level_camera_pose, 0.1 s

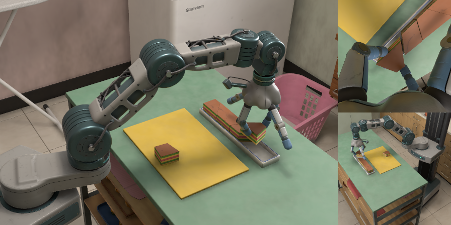R 263 895 1161, 0 100 0, 84 0 54, 43, tips 0 -32 158, 126 0 136, 0 29 158, -126 0 136. Base. Camera 982, 0 59 81, 100 -1 0
R566724540500600500584500554043t500500500i500500500m500500500r500500500 B500500500

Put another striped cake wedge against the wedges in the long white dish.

R566724540501600500584500554028t500511496m500485494
